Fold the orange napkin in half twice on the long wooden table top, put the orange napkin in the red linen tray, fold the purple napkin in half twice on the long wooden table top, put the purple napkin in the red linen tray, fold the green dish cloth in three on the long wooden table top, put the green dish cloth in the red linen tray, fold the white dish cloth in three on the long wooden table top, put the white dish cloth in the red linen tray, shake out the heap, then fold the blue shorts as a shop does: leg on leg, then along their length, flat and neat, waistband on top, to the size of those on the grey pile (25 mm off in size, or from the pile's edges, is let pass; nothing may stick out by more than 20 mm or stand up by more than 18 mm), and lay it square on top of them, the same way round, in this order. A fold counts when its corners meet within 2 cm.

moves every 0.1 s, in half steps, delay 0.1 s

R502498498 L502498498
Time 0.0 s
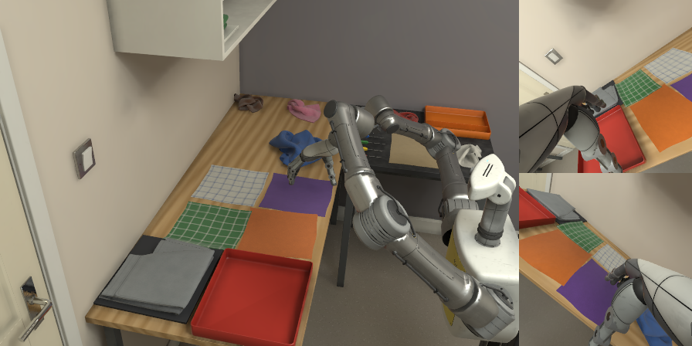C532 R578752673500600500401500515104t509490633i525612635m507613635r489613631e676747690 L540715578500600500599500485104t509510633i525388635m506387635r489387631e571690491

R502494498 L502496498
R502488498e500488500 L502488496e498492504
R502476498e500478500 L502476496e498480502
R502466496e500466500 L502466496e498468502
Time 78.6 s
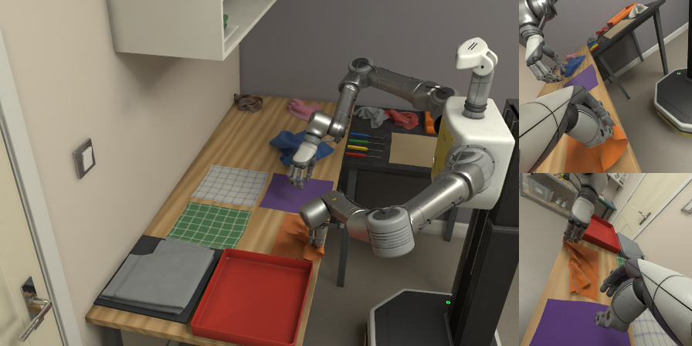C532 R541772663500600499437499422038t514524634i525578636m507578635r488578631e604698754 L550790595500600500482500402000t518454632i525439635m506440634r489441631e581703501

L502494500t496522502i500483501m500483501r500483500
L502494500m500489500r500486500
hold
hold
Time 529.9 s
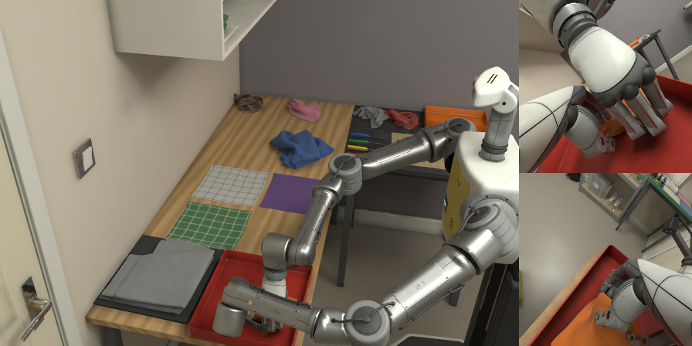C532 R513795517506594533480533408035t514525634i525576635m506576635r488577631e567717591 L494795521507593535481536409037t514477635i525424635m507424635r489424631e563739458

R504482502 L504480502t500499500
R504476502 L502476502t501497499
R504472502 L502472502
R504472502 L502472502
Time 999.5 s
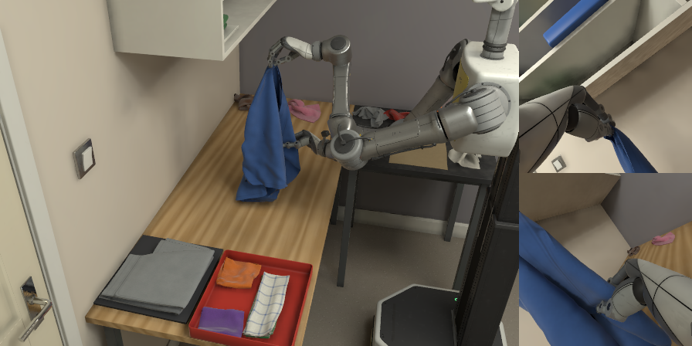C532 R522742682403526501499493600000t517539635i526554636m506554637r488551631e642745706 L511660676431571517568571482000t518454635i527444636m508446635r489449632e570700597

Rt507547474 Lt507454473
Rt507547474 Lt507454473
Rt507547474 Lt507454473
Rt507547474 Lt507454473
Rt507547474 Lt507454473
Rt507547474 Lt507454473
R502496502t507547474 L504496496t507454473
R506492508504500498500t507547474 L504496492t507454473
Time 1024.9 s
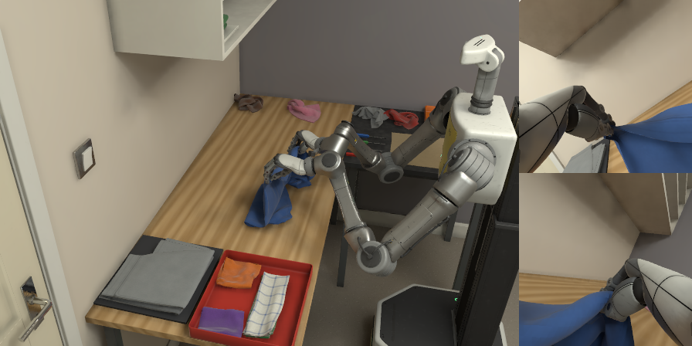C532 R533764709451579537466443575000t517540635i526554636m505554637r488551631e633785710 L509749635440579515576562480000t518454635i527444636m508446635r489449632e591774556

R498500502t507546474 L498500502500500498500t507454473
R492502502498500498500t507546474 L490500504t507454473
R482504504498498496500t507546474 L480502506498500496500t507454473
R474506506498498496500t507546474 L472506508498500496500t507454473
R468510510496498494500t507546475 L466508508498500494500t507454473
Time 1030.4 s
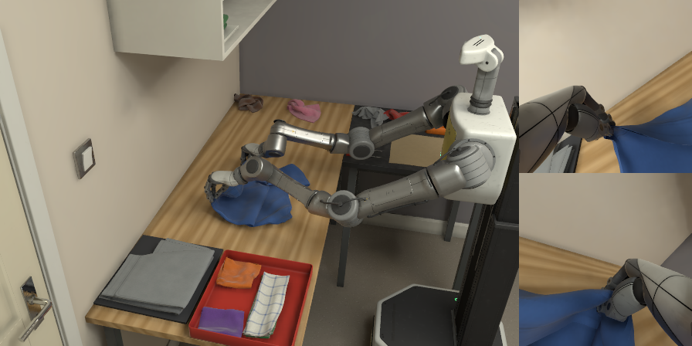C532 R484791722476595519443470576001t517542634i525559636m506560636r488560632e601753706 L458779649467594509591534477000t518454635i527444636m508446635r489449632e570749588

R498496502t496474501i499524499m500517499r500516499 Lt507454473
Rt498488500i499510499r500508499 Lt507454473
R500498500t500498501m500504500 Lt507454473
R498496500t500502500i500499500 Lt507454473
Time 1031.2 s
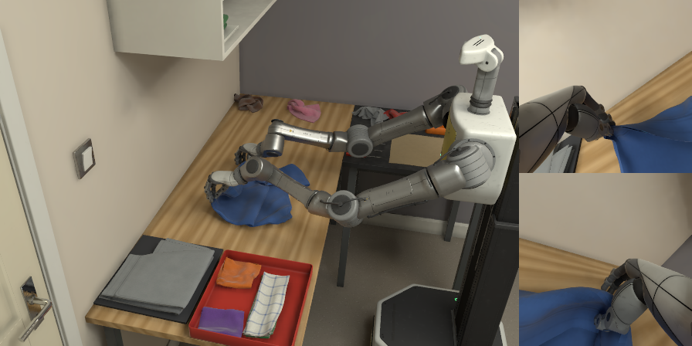C532 R482791722476595519443470576045t514520634i524582635m506581635r488582632e599750705 L458779649467594509591534477000t518454635i527444636m508446635r489449632e570749588

Lt507454473
R500498500 Lt507454473
Lt507454473
R502496500 Lt507454473
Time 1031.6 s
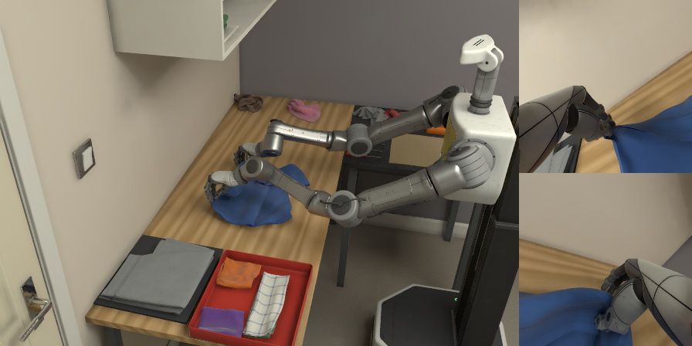C532 R481791722476595519443470576045t514520634i524582635m506581635r488582632e598749705 L458779649467594509591534477000t518454635i527444636m508446635r489449632e570749588

Lt507454473
Lt507454473
Lt507454473
Lt507454473
Lt507454473
R506496500 Lt507454473
Lt507454473
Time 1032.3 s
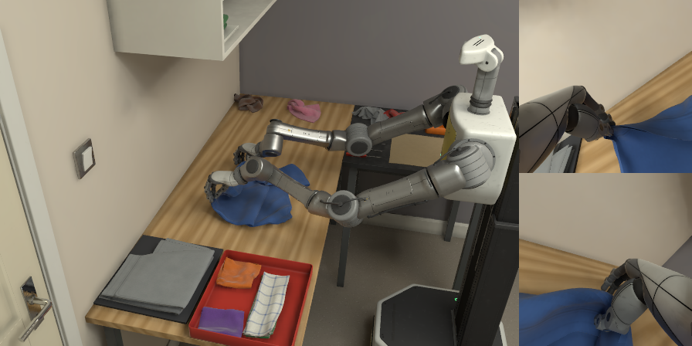C532 R481791722476595519443470576045t514520634i524582635m506581635r488582632e598749705 L458779649467594509591534477000t518454635i527444636m508446635r489449632e570749588

Lt507454473
Lt507454473
Lt507454473
R504494500 Lt507454473
R504488500 Lt507454473
R504478502 Lt507454473
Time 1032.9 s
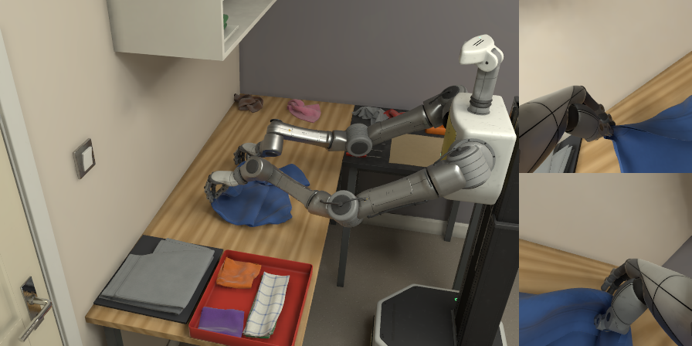C532 R481790722476595519443470576045t514520634i524582635m506581635r488582632e599749705 L458779649467594509591534477000t518454635i527444636m508446635r489449632e570749588

R506470504 Lt507454473
R508464504 Lt507454473
R508460504 Lt507454473
R510458504500498500500 Lt507454473
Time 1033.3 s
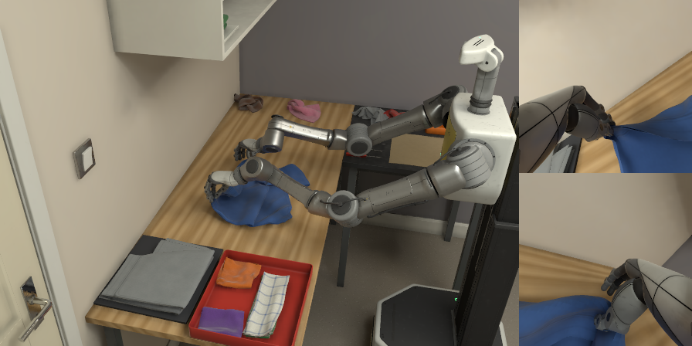C532 R482784723475595519443470576045t514520634i524582635m506581635r488582632e599750706 L458779649467594509591534477000t518454635i527444636m508446635r489449632e570749588

R512460504502496502500 Lt507454473
R516462504502494502500e506504520 Lt507454473
R520464502504492502500 Lt507454473
R526464502504492502500 Lt507454473
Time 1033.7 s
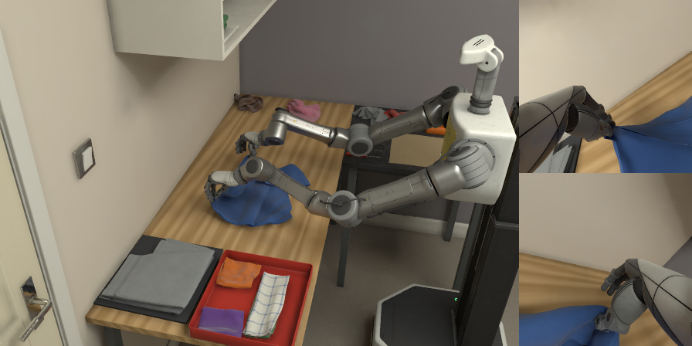C532 R484776724474595519441468574046t514520634i524582635m506581635r488582632e601752710 L458779649467594509591534477000t518454635i527444636m508446635r489449632e570749588

R530468500504490502500 Lt507454473
R532470500504490502500 Lt507454473
R534474500504492502500 Lt507454473
R532478500502494502500 Lt507454473
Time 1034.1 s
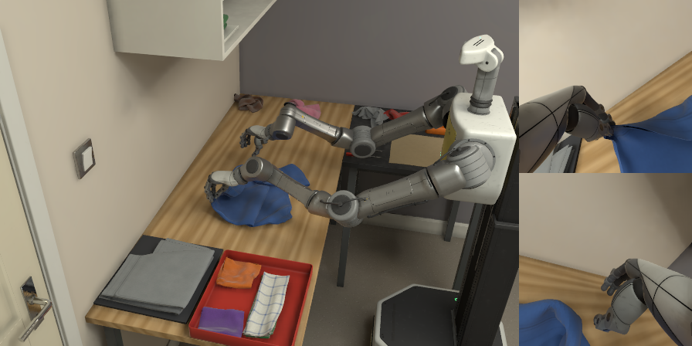C532 R490770724470593521436465568046t514520634i524582635m506581635r488582632e606758715 L458779649467594509591534477000t518454635i527444636m508446635r489449632e570749588

R526484500502494502500 Lt507455473
R518490500 Lt507455473
R510492498 Lt507454473
R504496498 Lt507454473
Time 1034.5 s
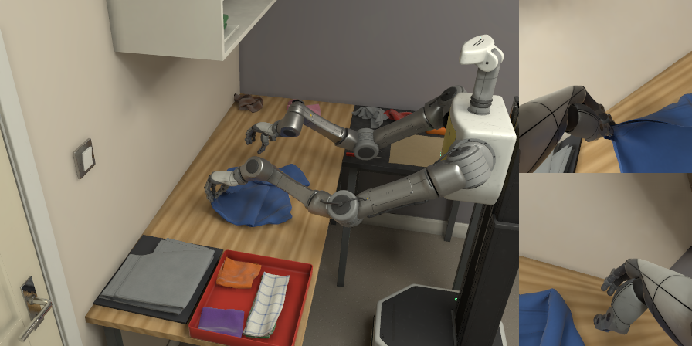C532 R495767724469593521435463566046t514520634i524582635m506581635r488582632e609761717 L458779649467594509591534477000t518454635i527444636m508446635r489449632e570749588

Lt507454473
Lt507455473
Lt507455473
Lt507454473
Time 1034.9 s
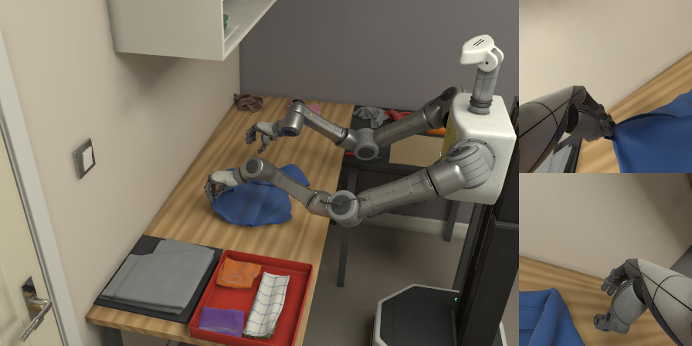C532 R495767724469593521434463566046t514520634i524582635m506581635r488582632e609761717 L458779649467594509591534477000t518454635i527444636m508446635r489449632e570749588

Lt507454473
Lt507454473
R500498500 Lt507455473
Lt507455473
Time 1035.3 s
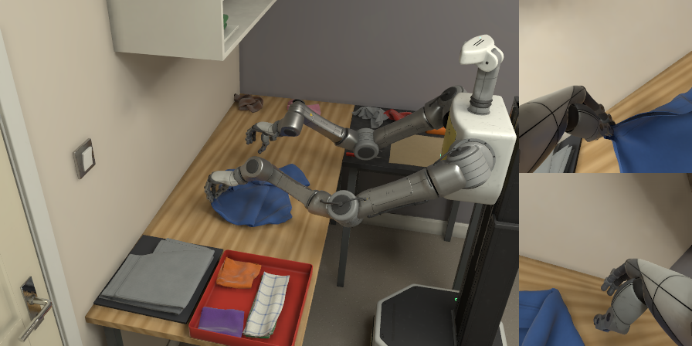C532 R495767724469593521434463566046t514520634i524582635m506581635r488582632e609760717 L458779649467594509591534477000t518454635i527444636m508446635r489449632e570749588

Lt507454473
Lt507454473
Lt507454473
R502498498t500501500m500499500r500498500 Lt507455473
R498500494t501504500i500496500m500495500r500495500 L504498498500504500500t507455473
R494500490500500498500t501508500i500493500m500492500r500491500 L504498498500508500500t507454473
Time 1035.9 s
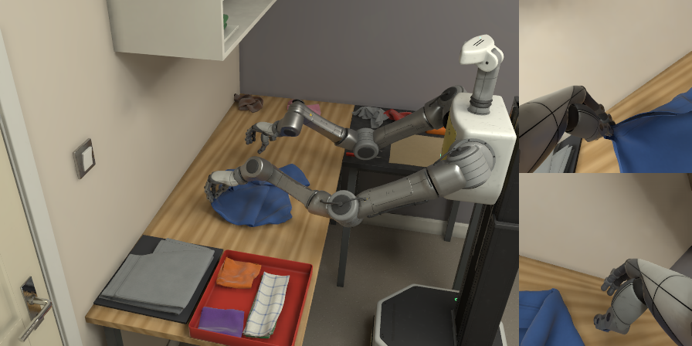C532 R494767723469593521434463566043t514521634i524581635m506580635r488580632e609760716 L458779649467594509591534476000t518454635i527444636m508446635r489449632e570749588

R488502484498500496500t502510500i500490500m500490500r500490500 L504498496500514500500t507454473
R482504478498500494500t502510500i500489500m500489500r500489500 L504498496500520500500t507454473
R478508474498500492500t502509500i500489500m500489500r500494500 L506498494500524500500t507455473
R478510470496500492500t501508500i500496500m500495500r500494500 L506498496500528500500t507455473
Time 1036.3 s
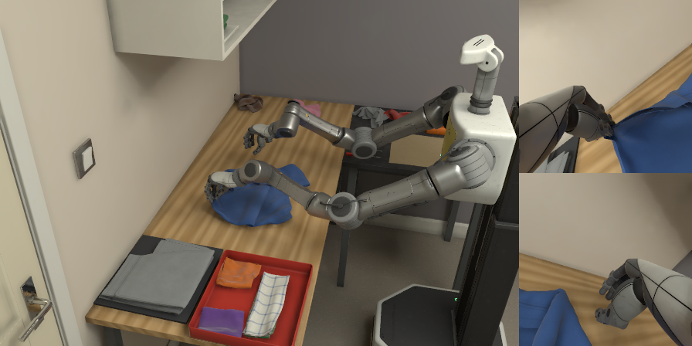C532 R490769719473594519433467566018t516533634i525568635m506566636r488568632e604756713 L458779649468594513587534464000t518454635i527444636m508446635r489449632e569749583

R480510470496500492500t500502500i500496500m500497499r500496500 L506498494500528498500t507455473
R482510468498498494500t500502500i500497500m500499500 L506498496502528498500t507454473
R482512466498496496500t500505498i500496499m500497499 L506498496502530500500t507454473e484468476
R484514466498496496500t500499500i500499500m500499500 L506500494500530500500t507455473
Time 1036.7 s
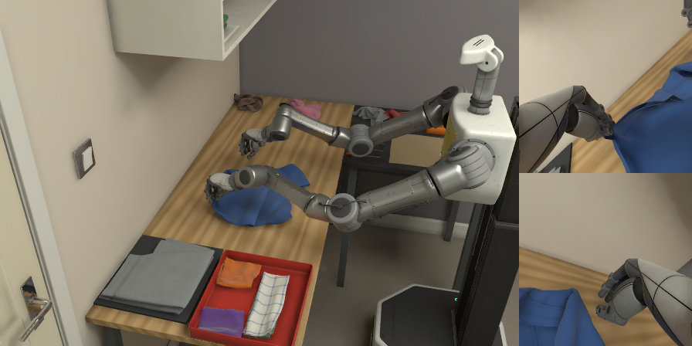C532 R485772712478596517430472566010t516537634i525563635m506563635r488564632e600751707 L459780648472594519578534447000t518454635i527444636m508446635r489449632e567745577

R484512464498496496500t500499500 L506498494500526500500t507455473
R486514464498496496500t500509497i499495498m500498499 L506496496500524498500t507455473
R486514466498496496500t500499500i501500500m500501500 L508498498500520498500t507455473
R488518468498496496500t499498500i500501500m500501500 L506496498500514500500t507455473
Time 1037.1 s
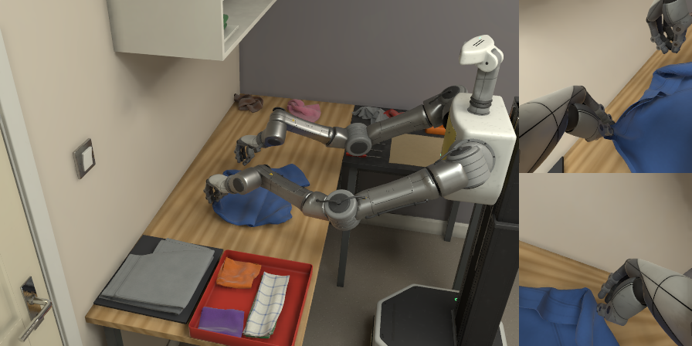C532 R482776705481597515428476565003t517542632i524560634m506562634r488564632e596746702 L459780647476594523567534434000t518454635i527444636m508446635r489449632e564739574

R490518472498496496500t500505498i500497499m500498499 Lt507455473
R492520476498496496500t502519493i498489496m500494498e486476470 Lt507455473
R490522478496498496500t503526489i498485494m500492497e484468468 L506498500500502498500t507455473
R490530480496498496500t501518492i498490496 Lt507455473
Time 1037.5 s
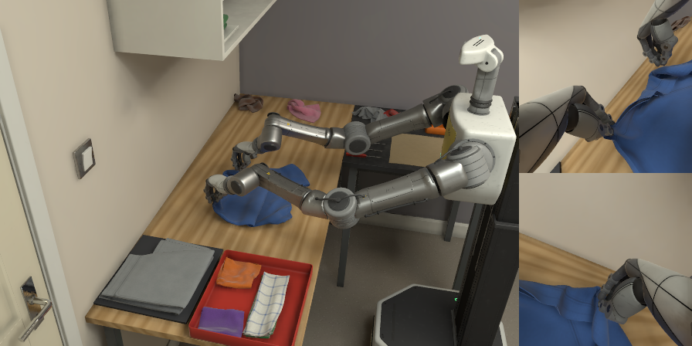C532 R479781699485598513425480564000t519549630i524558633m506557633r488564632e594742696 L459780647476594524565534432000t518454635i527444636m508446635r489449632e564738575

R492532482t498489504i501505502m500506502 Lt507455473
R496534490498500498500i501505502m500507503 Lt507455473
R502532494t498489504i501505502e486470482 Lt507455473
R506530498498500500500e494482484 Lt507455473
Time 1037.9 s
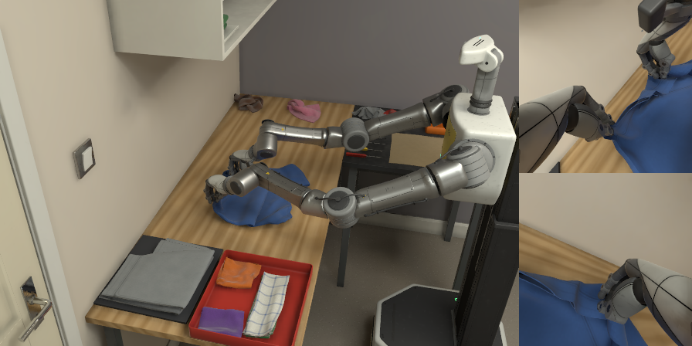C532 R476789696487598511425483564008t517539634i525563635m506563635r488564632e591736692 L459780647477594524565534432000t518454635i527444636m508446635r489449632e564738575

R508526500e494484490 Lt507455473
R506516502i500499499e492480496 Lt507455473
R508506502e494484498 Lt507455473
Rt500501500e496488500 Lt507455473
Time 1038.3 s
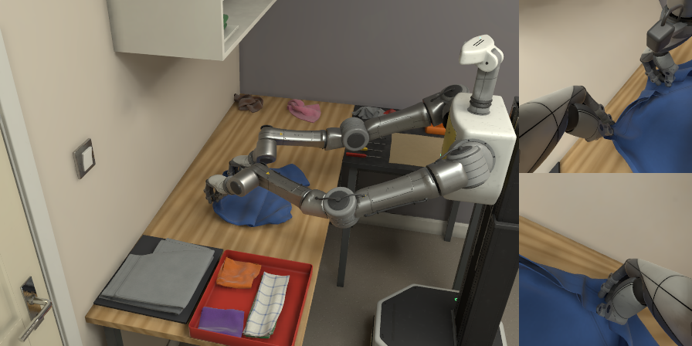C532 R476793696487599511425483563009t516537634i525563635m506563635r488564632e591735691 L459780647477594524565534432000t518454635i527444636m508446635r489449632e564738575

Lt507455473
Ri500500501 L506496500t507455473
Lt507455473
Lt507455473
Lt507455473
R508496502 L508496502t507455473
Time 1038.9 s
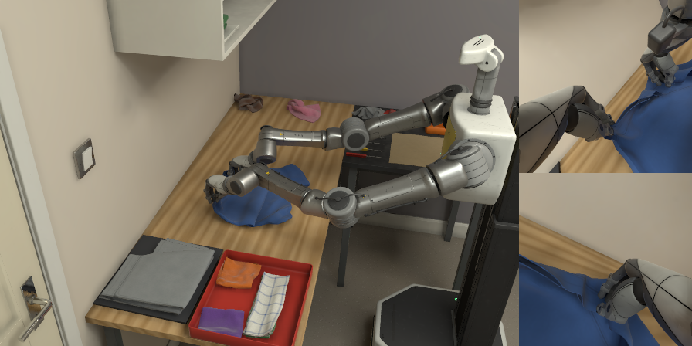C532 R476793696487598511425483564009t517538634i525563636m506563635r488564632e591735691 L459780647477594524565534432000t518454635i527444636m508446635r489449632e564738575

L508494504t507455473
Lt507455473
Lt507455473
Lt507455473
Lt507455473
R510498504 Lt507455473
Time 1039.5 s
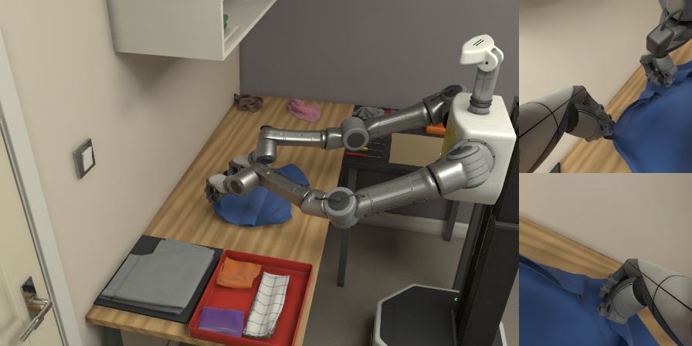C532 R476793696487598511425483564009t517538634i525563636m506563635r488564632e591735691 L460780648477594524565534432000t518454635i527444636m508446635r489449632e564738574

R512502508 Lt507455473
R514502512 Lt507455473
R516502516500502500500 Lt507455473
R516500522500504500500 Lt507455473
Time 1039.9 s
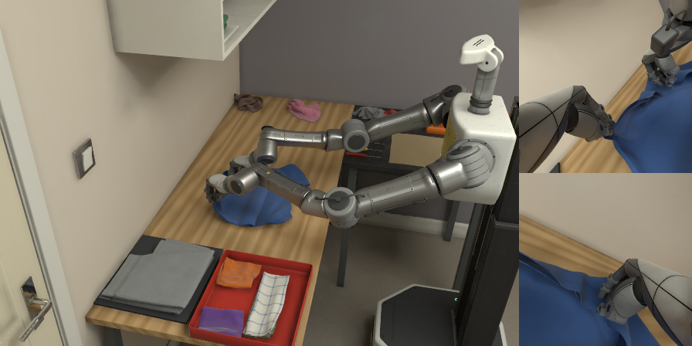C532 R477794698487599511425483564009t517538634i525563636m506563635r488564632e592739692 L460780648477594524565534432000t518454635i527444636m508446635r489449632e564738574

R514498526500506500500 Lt507455473
R512496528500506500500 Lt507455473
R512496528500506500500 Lt507455473
R512498530500506500500 Lt507455473
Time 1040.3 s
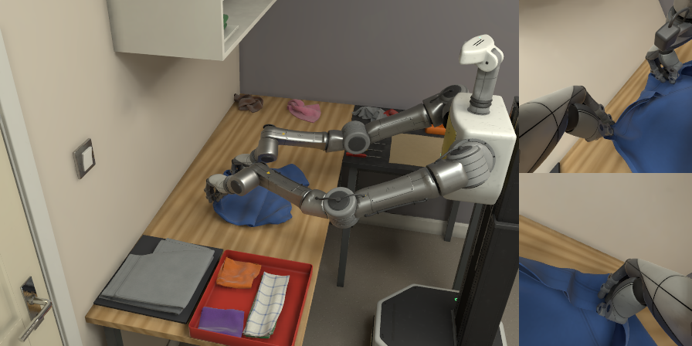C532 R479794703487599511428483567009t517538634i525563636m506563635r488564632e593741694 L460780648477594524565534432000t518454635i527444636m508446635r489449632e564738574

R514498530500506500500 Lt507455473
R514498528500506500500 Lt507455473
R512496526 Lt507455473
R512496528500504500500 Lt507455473
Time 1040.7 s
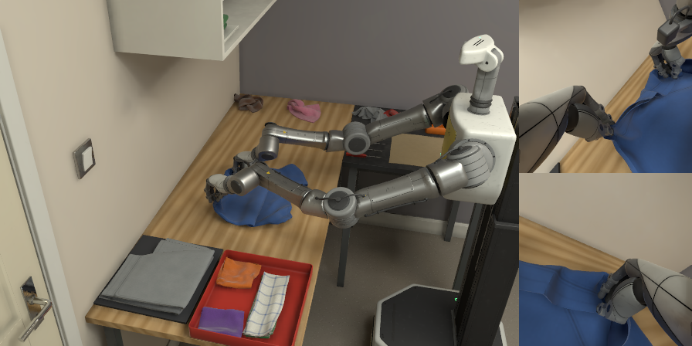C532 R480794709488599512430483570008t517538634i525563636m506563635r488564632e594743697 L460780648477594524565534432000t518454635i527444636m508446635r489449632e564738574

R512498528500506500500 Lt507455473
R512498526r500500499 Lt507455473
R512496526500504500500 Lt507455473
R512496528500504502500 Lt507455473
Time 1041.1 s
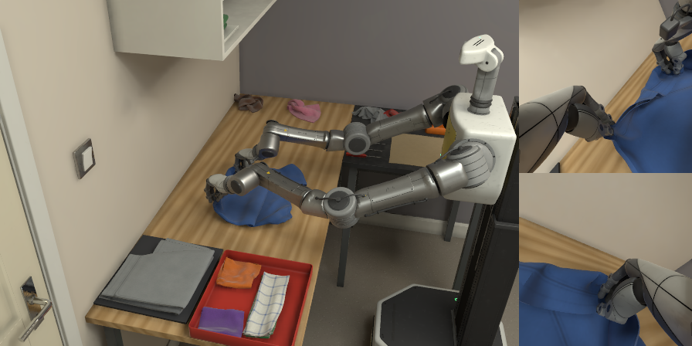C532 R482794714488599512433483572008t517538634i525563636m506563635r488563631e595745699 L460780648477594524565534432000t518454635i527444636m508446635r489449632e564738574

R512496528500504502500r501500500 Lt507455473
R514498528500506500500 Lt507455473
R512498526 Lt507455473
R512498524500504500500 Lt507455473
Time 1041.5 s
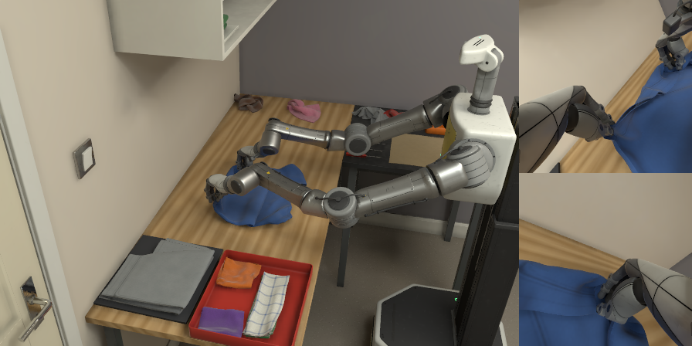C532 R484794720488599512435483574008t517538634i525562636m506563635r489564631e597747702 L460780648477594524565534432000t518454635i527444636m508446635r489449632e564738574

R510496522500504500500r499500500 Lt507455473
R508496518 Lt507455473
R508498514502502500500i500501499 Lt507455473
R508498510 Lt507455473
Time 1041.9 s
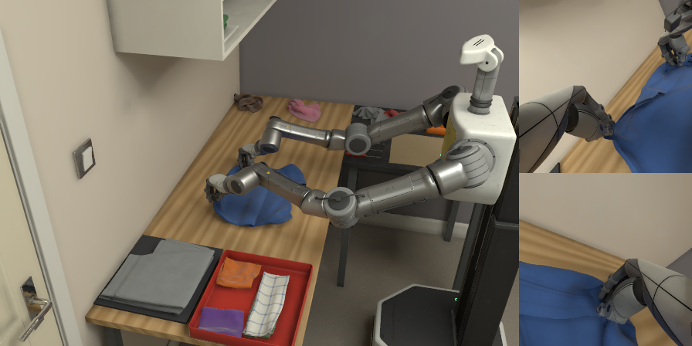C532 R485794724489598513437483575008t517538634i525562635m506563635r488564631e597748704 L460780648477594524565534432000t518454635i527444636m508446635r489449632e564738574

Lt507455473
Lt507455473
Ri500501501 Lt507455473
Lt507455473
Ri500501501 Lt507455473
Lt507455473
R506498502 Lt507455473
Lt507455473
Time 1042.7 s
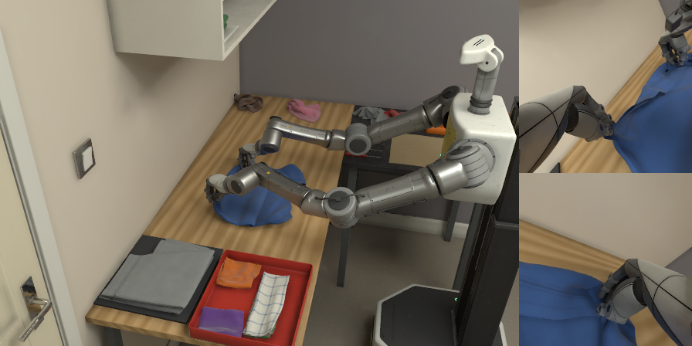C532 R485794725489598513437482575009t517538634i525563636m506563635r488564631e598748704 L460780648477594524565534432000t518454635i527444636m508446635r489449632e564738574

Lt507455473
Lt507455473
Lt507455473
Lt507455473
R506496504 Lt507455473
R506496508498502500500 Lt507455473
R508498516498504500500 Lt507455473
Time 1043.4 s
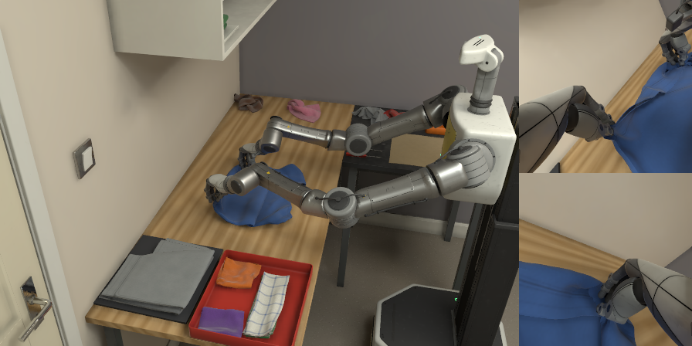C532 R485794725489599513437483576009t517538634i525563636m506563635r488564631e598748704 L460780648477594524565534432000t518454635i527444636m508446635r489449632e564738574

R508498524500504500500 Lt507455473
R512498530500504500500 Lt507455473
R512498532500506500500 Lt507455473
R514498534500506500500 Lt507455473
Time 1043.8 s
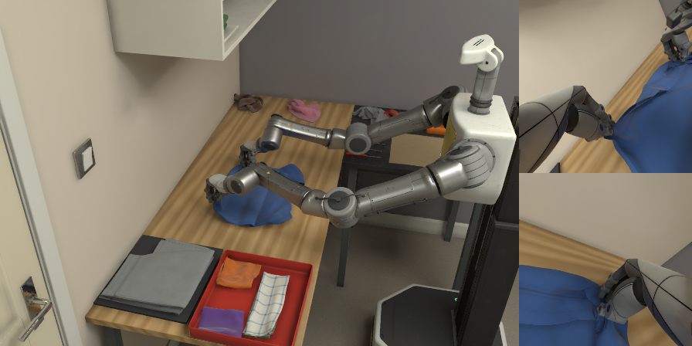C532 R487794731489599513440483578009t517538634i525563636m506563635r488564631e598749707 L460780648477594524565534432000t518454635i527444636m508446635r489449632e564738574

R512496534500506500500 Lt507455473
R514496536500506500500i500499500 Lt507455473
R514496536e500492522 Lt507455473
R516498536502504500500e502494524 Lt507455473
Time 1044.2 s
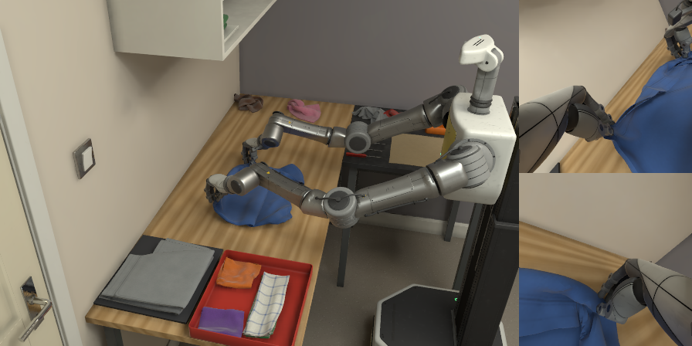C532 R489794739490599513443483580009t517538634i525563636m506563635r488564631e599749710 L460780648477594524565534432000t518454635i527444636m508446635r489449632e564738574

R516496538502506500500 Lt507455473
R516496534 Lt507455473
R518494532500504502500 Lt507455473
R518492530500504502500 Lt507455473
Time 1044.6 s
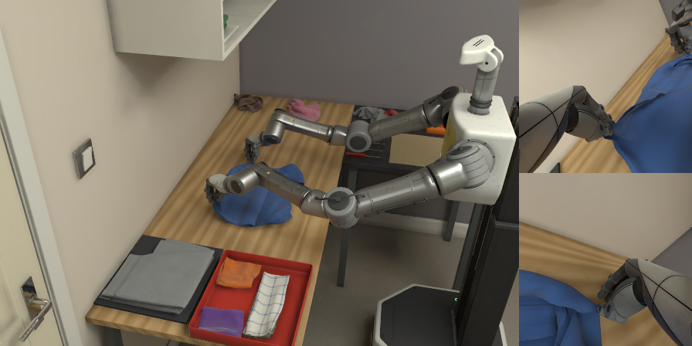C532 R492794746490598514445482582009t517538634i525562636m506563635r488564631e601751715 L460780648477594524565534432000t518454635i527444636m508446635r489449632e564738574

R518490528 Lt507455473
R518486524502502500500 Lt507455473
R520478524504502502500 Lt507455473
R520470522504500504500 Lt507455473
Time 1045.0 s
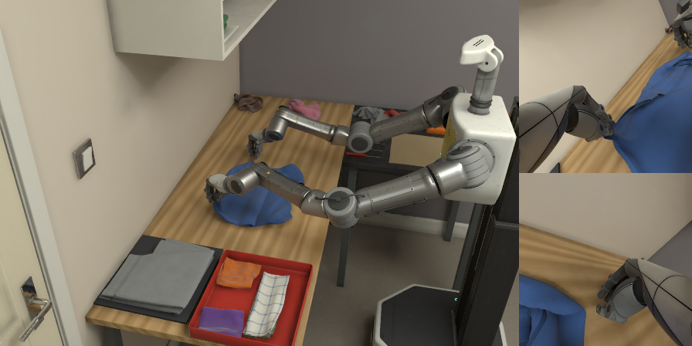C532 R495791752489598516447481583009t517538634i525562636m506563635r488564631e604754718 L460780648477594524565534432000t518454635i527444636m508446635r489449632e564738574

R522468518504500502500 Lt507455473
R518466512504500502500e506508496 Lt507455473
R518468506504498502500e504512488 Lt507455473
R516468498504498502500 Lt507455473
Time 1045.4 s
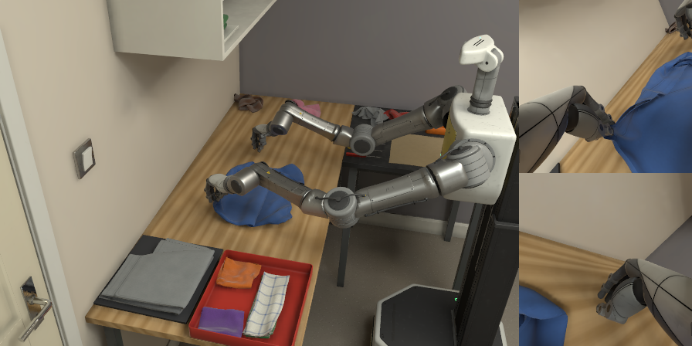C532 R499785755487597518447478582009t517538634i525562636m506563635r488564631e607758718 L460780648477594524565534432000t518454635i527444636m508446635r489449632e564738574

R516468498506498504500 Lt507455473
R518468498506496504500 Lt507455473
R518466498504496502500 Lt507455473
R516466496504496502500 Lt507455473
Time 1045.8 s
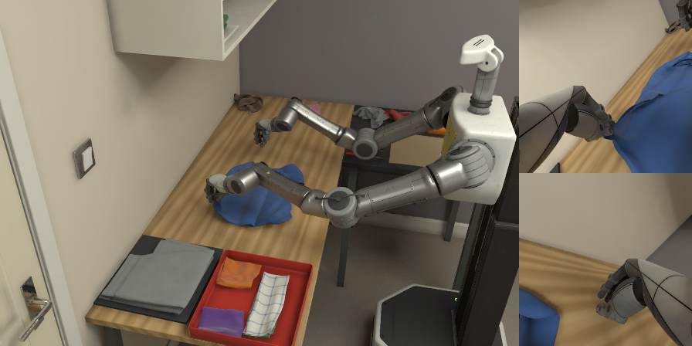C532 R502778754484596522445473579009t517538634i525562636m506563635r488564631e610761718 L460780648477594524565534432000t518454635i527444636m508446635r489449632e564738574

R516466494504496504500 Lt507455473
R516466492506496504500 L504498498t507455473
R516464492506496502500 Lt507455473
R516466492504496502500 Lt507455473
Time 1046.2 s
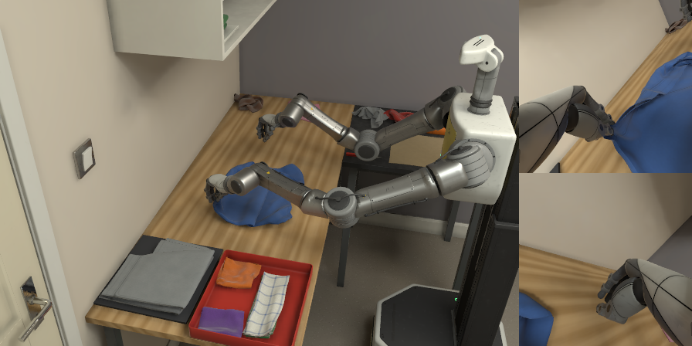C532 R504771753481595525444469576009t517538634i525562636m506563635r488564631e612763719 L460780648477594524565534432000t518454635i527444636m508446635r489449632e564738575

R516468492504496502500 Lt507455473
R514472492502498502500 Lt507455473
R510478494502498502500 Lt507455473
R506484496 Lt507455473
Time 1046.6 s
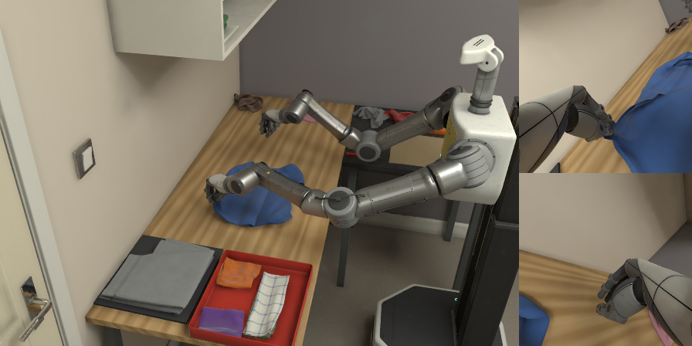C532 R507765752479594526442466575009t517538634i525562636m506563635r488564631e613764720 L460780648477594524565534432000t518454635i527444636m508446635r489449632e564738575

Lt507455473
Lt507455473
Lt507455473
Lt507455473
Lt507455473
Lt507455473
R500498498 Lt507455473
Lt507455473
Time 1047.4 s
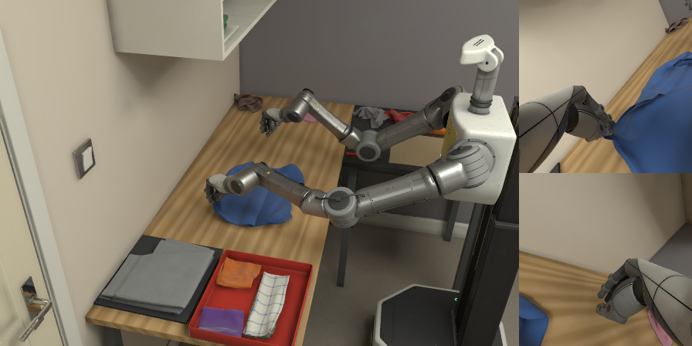C532 R507765752479594526442466574009t517538634i525562636m506563635r488564631e613764720 L460780648477594524565534432000t518454635i527444636m508446635r489449632e564738575

Lt507455473
Lt507455473
Lt507455473
Lt507455473
Lt507455473
R500494502502502504500 Lt507455473
R494488506506504510500 Lt507455473
R486482510510506516500 Lt507455473
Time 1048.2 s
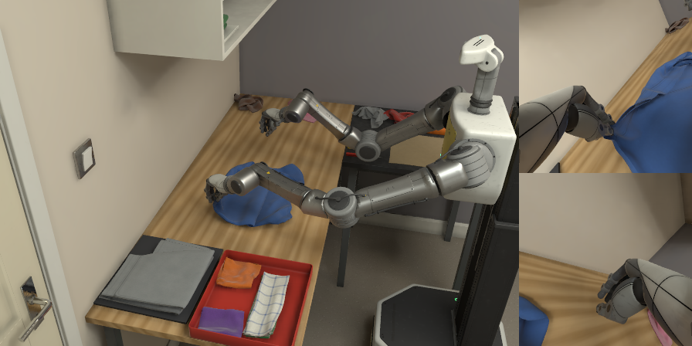C532 R506764752477593528444464575009t517538634i525562636m506563635r488564631e613764720 L460780648477594524565534432000t518454635i527444636m508446635r489449632e564738575

R478474514514508524500e498494504 Lt507455473
R472464516518510532500e498494508 Lt507455473
R466452514522508542500e500496508 Lt507455473
R462442506526502548500e500498506 Lt507455473
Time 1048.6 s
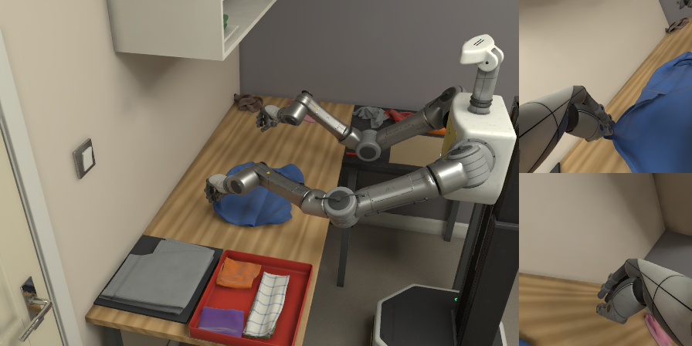C532 R500758756463584539457447573008t517538634i525562636m506563635r488564631e613764721 L460780648477594524565534432000t518454635i527444636m508446635r489449632e564738575

R458432496530496554500e502498506 Lt507455473
R456424478530486558500e502498506 Lt507455473
R454422456532476560500e502498508 Lt507455473
R456426432532462558500e502498510 Lt507455473
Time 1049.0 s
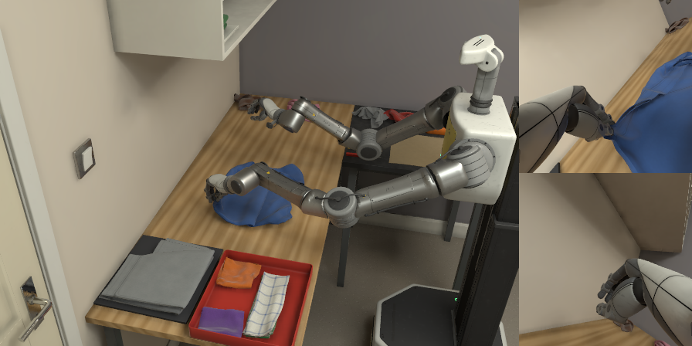C532 R489742754433554551480420557008t517538634i525562636m506563635r488564631e614764722 L460780648477594524565534432000t518454635i527444636m508446635r489449632e564738575

R457436404532448554500e504498510 Lt507455473
R463454376530436544500e502498508 Lt507455473
R471478356530426530500e502496510 Lt507455473
R481506344528416514500 Lt507455473
